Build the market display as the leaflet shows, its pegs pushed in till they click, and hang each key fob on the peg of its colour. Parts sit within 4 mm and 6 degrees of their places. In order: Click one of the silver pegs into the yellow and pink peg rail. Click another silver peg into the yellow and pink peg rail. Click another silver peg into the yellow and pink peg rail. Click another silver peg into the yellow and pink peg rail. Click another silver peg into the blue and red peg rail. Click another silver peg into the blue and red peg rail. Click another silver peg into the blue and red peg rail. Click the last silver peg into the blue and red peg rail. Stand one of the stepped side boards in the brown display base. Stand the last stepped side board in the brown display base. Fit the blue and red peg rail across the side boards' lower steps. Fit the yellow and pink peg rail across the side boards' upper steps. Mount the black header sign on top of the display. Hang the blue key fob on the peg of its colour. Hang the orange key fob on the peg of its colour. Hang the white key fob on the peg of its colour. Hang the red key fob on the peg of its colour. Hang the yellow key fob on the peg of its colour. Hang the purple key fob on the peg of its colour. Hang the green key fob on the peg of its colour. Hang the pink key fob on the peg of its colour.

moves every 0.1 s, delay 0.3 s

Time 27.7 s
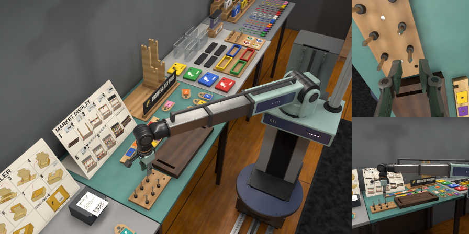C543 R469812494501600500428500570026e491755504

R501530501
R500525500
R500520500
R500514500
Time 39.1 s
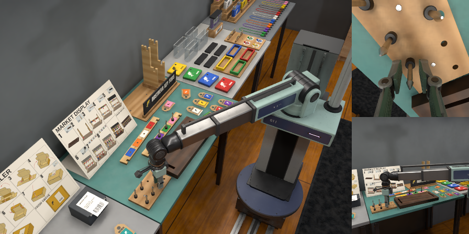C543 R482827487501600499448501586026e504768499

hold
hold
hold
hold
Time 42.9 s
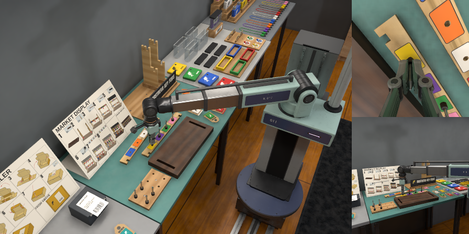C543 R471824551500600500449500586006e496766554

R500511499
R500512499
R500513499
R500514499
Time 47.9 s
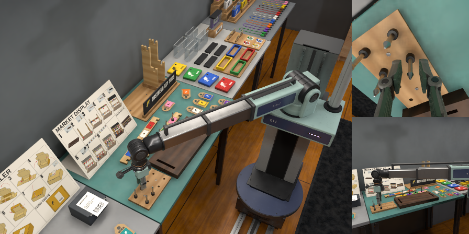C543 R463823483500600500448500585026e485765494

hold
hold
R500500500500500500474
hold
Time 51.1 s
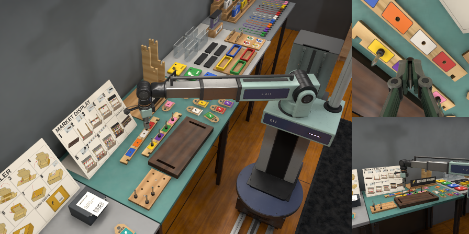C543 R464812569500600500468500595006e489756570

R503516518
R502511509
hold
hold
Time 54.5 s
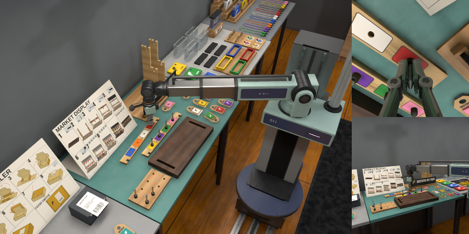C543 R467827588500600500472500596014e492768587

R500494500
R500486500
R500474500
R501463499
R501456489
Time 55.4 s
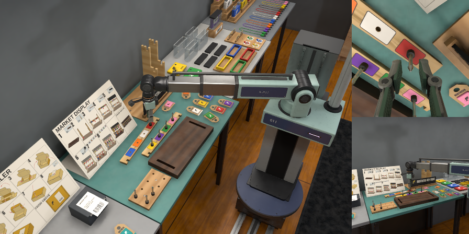C543 R467817588501600500472500596026e492760586

R506480425
R506485423
R506489422
R506491422
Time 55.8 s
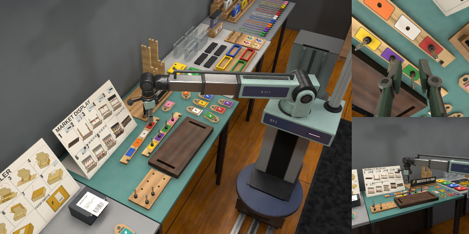C543 R468805573501600500472500596026e493750573

R506492422
R506494422500500501500
R506496421
R506498421
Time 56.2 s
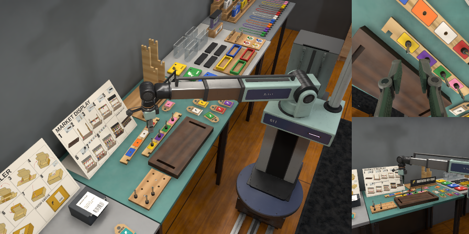C543 R470801549501600500472500596026e494746552

R506500421
R506503422
R506507422
R506512423
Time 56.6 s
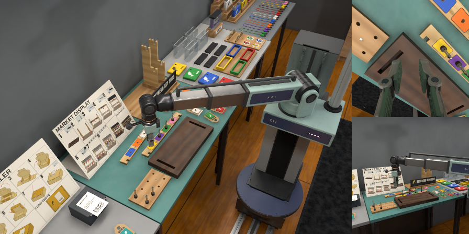C543 R472799524500600501472499596026e496744531

R506517425
R506522432499501500500
R505524442
R504523457
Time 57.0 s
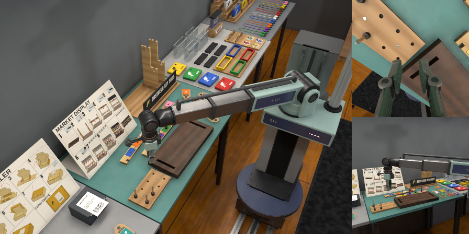C543 R474801497500600501472499596026e497747504

R503518471
R502514483
R501510491
hold
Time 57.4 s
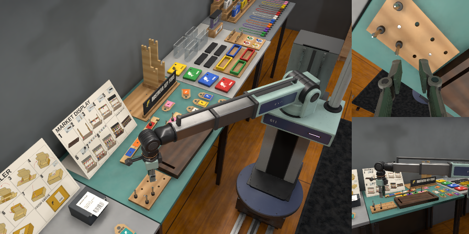C543 R475808481500600501473499596026e497752492

hold
hold
hold
R500504500
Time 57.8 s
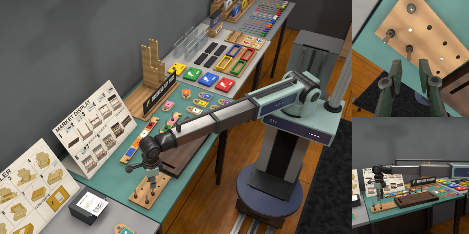C543 R476811476500600500473500596026e498755489

R501510499500499499500
R501519499
R501525499
R500529500
R500529500
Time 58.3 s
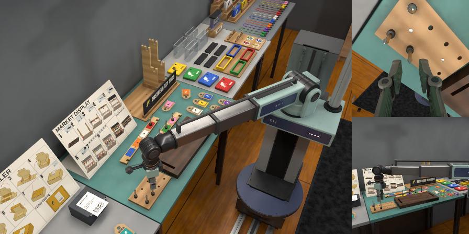C543 R476813476500600500472500596026e498756489

R500525500
R500520500
R500514500
R500509500
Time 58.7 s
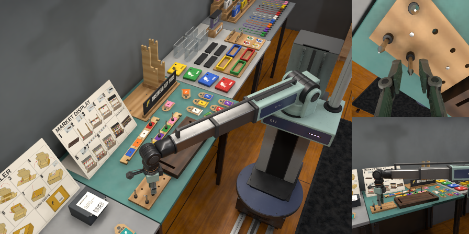C543 R476822476501600500472500596026e497763488

hold
hold
hold
R500500500500500500474
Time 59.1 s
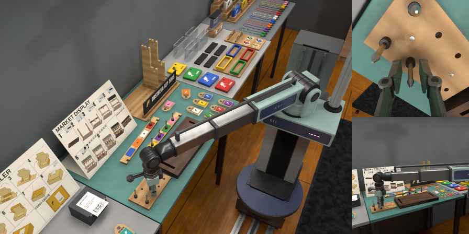C543 R476826476501600500472500596026e497768488

hold
hold
hold
hold
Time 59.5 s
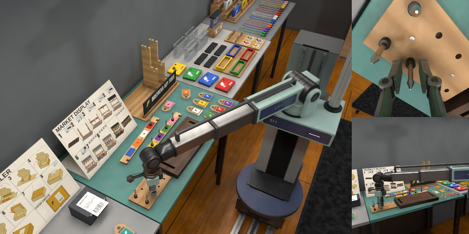C543 R476827476501600500472500596020e497768488

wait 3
R500494500
R500488501
R498478508
R496472519500501500500
R492470537499502501500
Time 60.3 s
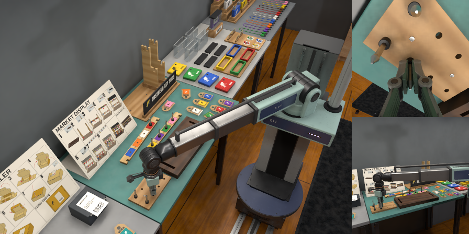C543 R476826476501600500472500596006e497768488

R489472553499503501500
R487477565499504501500
R486483571500504500500
R485489574500504500500
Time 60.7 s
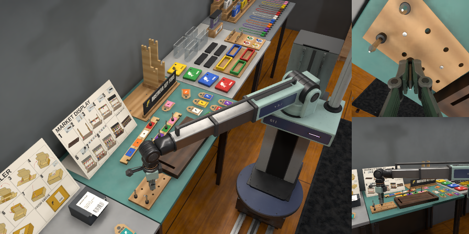C543 R475819480500600500473500596006e497762492

R485492575501504500500
R485494576501505500500
R485496576501505500500
R485499577500505500500
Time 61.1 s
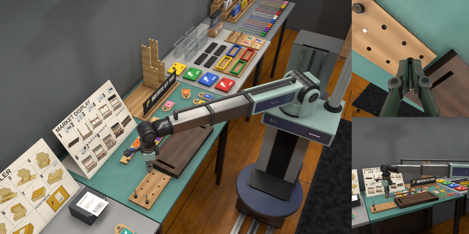C543 R471813501500600499477501597006e494756511

R486501577500505500500
R486503577500505500500
R487506576501506500500
R488510575501508499500
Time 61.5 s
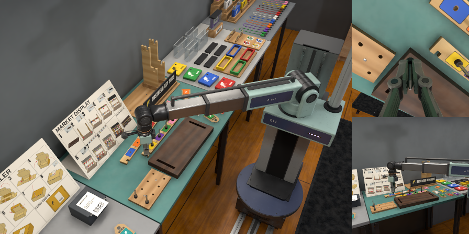C543 R466811528500600499482501598006e489755538

R489515573501509499500
R491519566501509499500
R493522557501508500500
R496521542
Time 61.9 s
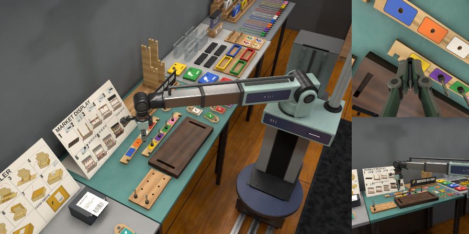C543 R462813548500600499488501599006e487756553

R498518528501503500500
R499513516
R500509509
hold
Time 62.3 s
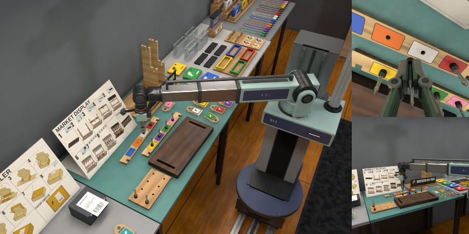C543 R460819567501600499497501600006e484762569

hold
R500501500
hold
hold
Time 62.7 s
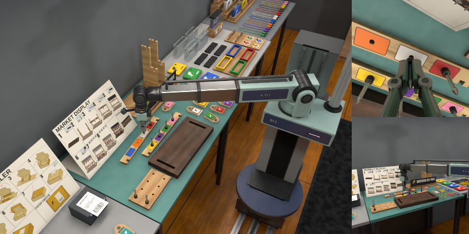C543 R459822572501600500498500600006e484765572

hold
R501501500
R501502500500500501500
hold
R500503500
R500503500
R500505500
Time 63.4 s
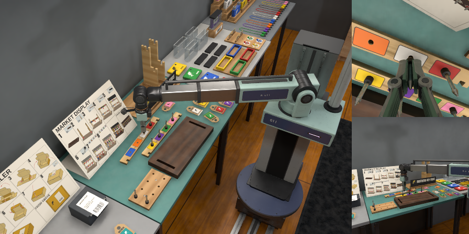C543 R460823572501600500498500600006e484765572

R500505500
R500506500
R500507500
R500509500
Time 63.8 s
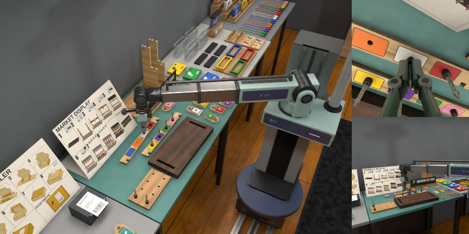C543 R460824572500600500498500600006e484766572

R500509500
R500510500
R500511500
R500512500
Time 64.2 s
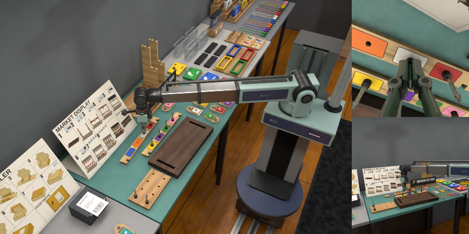C543 R460825572500600500498500600006e484767572

R500511500
R500512500
hold
hold
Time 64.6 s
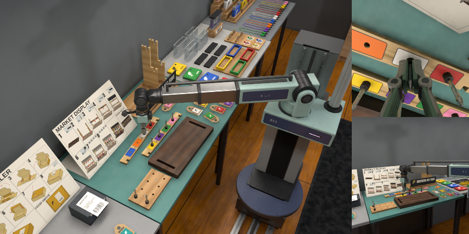C543 R460827572500600500498500600006e484768573

R500505500
R500500500
R500498500
R500498500500500499520
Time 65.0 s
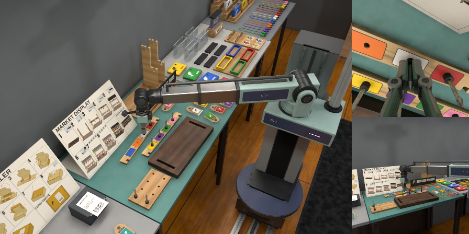C543 R460827572500600500498500600006e484769573

hold
hold
hold
hold
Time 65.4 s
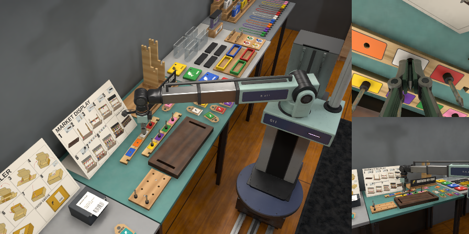C543 R460827572500600500498500600006e484768573

hold
R500499500
R500494500
R500487500
R500474500
R500464498
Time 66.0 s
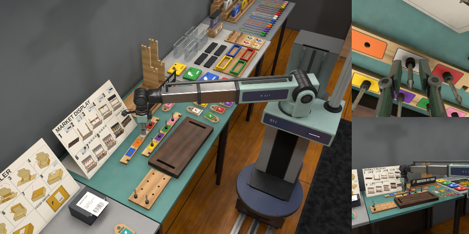C543 R460826572501600500498500600026e484768573

R499456489
R499456477
R498460458
R497468443
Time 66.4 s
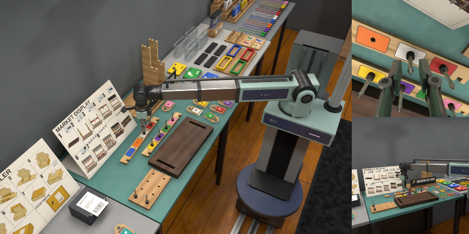C543 R460818572501600500498500600026e484762573

R497475431
R497482426
R497485424
R497489423
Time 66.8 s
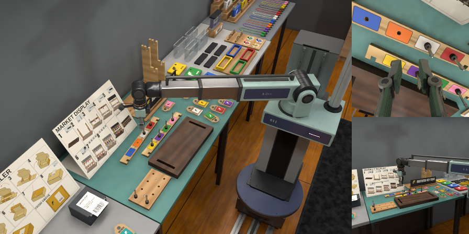C543 R459806559501600500498500600026e484751564

R497491422500500501500
R497494422
R498495421
R498498422
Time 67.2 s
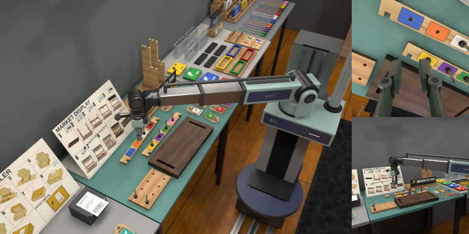C543 R458801536501600500498500600026e482747543

R498501422
R498505422
R499510423499500500500
R499515425
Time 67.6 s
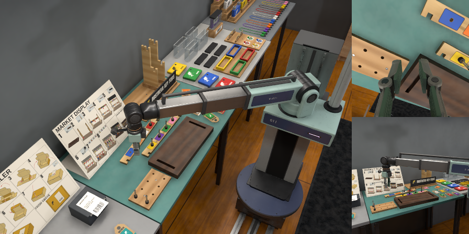C543 R457800511500600501498499600026e481745522

R500520433499501500500
R500523443
R501522457
R501518471
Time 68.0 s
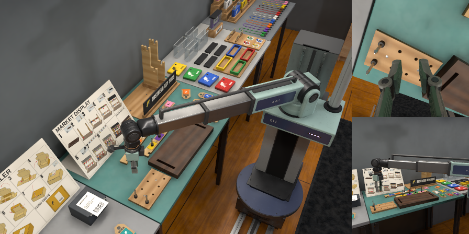C543 R457803487500600500498500600026e480747500

R500513483
R500509491
R500505495
hold
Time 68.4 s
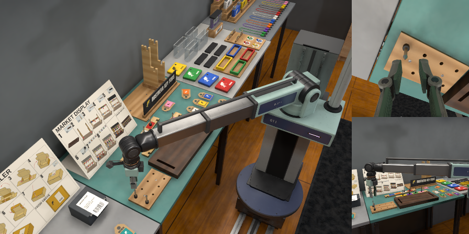C543 R457810474500600500499500600026e479753486

hold
hold
R500505500
R500510501
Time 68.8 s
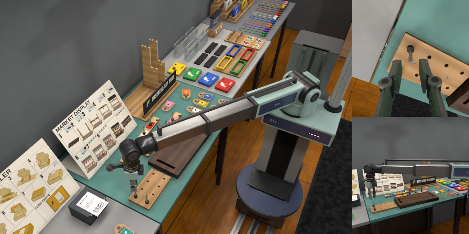C543 R457811472500600500498500600026e479755484

R501519501
R501525500
R501529500500499500500
R500530500
R500526500
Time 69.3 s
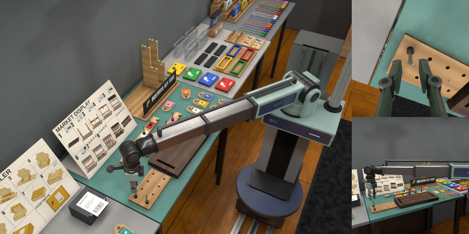C543 R457815472500600500498500600026e479757484

R500520500
R500514500
R500509500
hold
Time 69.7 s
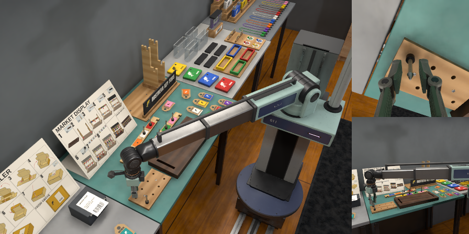C543 R457823472500600500498500600026e479765484

hold
hold
R500500500500500500474
hold
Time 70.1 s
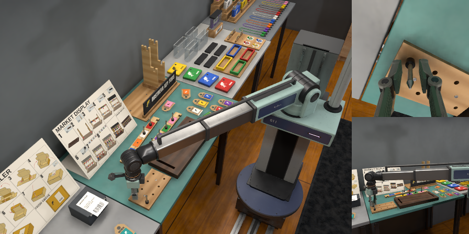C543 R457826472500600500498500600026e479768484

hold
hold
hold
hold
hold
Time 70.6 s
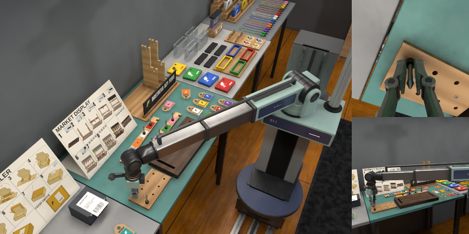C543 R457826472500600500498500600007e479768484

hold
R500494500
R500488501
R499479508500501500500
R499474519500503500500
R498472537500504500500
R497475553499505500500
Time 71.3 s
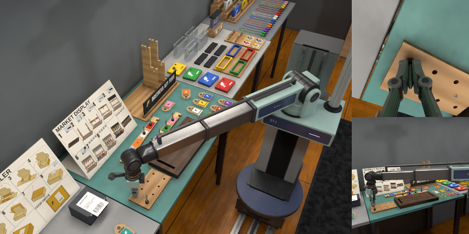C543 R457825472500600500498500600006e479766485

R496479565499505500500
R495484572500505500500
R495489575500505500500
R495493576501505500500
